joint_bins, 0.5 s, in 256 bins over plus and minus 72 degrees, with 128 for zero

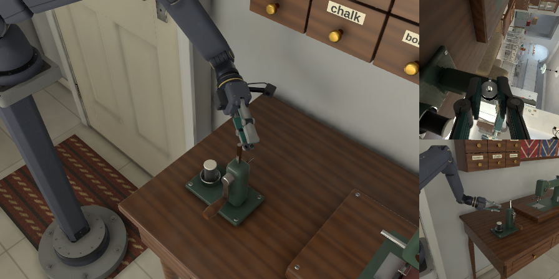R joints -48 69 2 81 90 -72 49, 613 256 126, 82 -50 -30, 33 -2 94, 19. Camera 963 -239 767, -47 50 -73, 73 68 -1

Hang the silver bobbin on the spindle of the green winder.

129 129 128 126 128 129 127 26
